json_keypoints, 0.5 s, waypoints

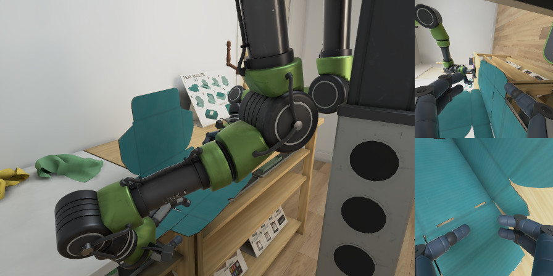R 400 -165 48, 48 45 -76, 87 -34 35, 42, tips 0 -30 130, 12 29 131, -12 29 131. L 205 206 70, 3 -98 -20, 0 20 -98, 70, tips 0 44 144, 12 -43 145, -12 -43 145. Base. Camera -161 576 436, 58 -75 -32, -79 -61 -1
{"right": {"points": [342.3, -218.9, 138.6, 372.6, -154.9, 36.8, 426.6, -175.9, 58.5], "thumb": [0.0, -30.0, 129.6], "index": [11.5, 28.8, 130.5], "middle": [-11.5, 29.2, 130.9]}, "left": {"points": [202.1, 323.0, 94.5, 205.4, 214.8, 25.8, 205.5, 196.3, 114.0], "thumb": [0.0, 44.2, 144.3], "index": [11.5, -43.1, 145.4], "middle": [-11.5, -43.1, 145.4]}, "base": [0.0, 0.0, 0.000]}

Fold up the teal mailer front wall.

{"right": {"points": [357.1, -162.4, 134.8, 381.5, -100.8, 30.0, 430.3, -88.8, 67.1], "thumb": [0.0, -30.2, 129.6], "index": [11.5, 29.2, 130.5], "middle": [-11.5, 29.0, 130.8]}, "left": {"points": [200.8, 323.0, 93.8, 203.4, 214.9, 25.0, 203.5, 196.3, 112.8], "thumb": [0.0, 44.1, 144.9], "index": [11.5, -43.2, 145.3], "middle": [-11.5, -43.2, 145.3]}, "base": [-0.1, -0.1, 0.000]}
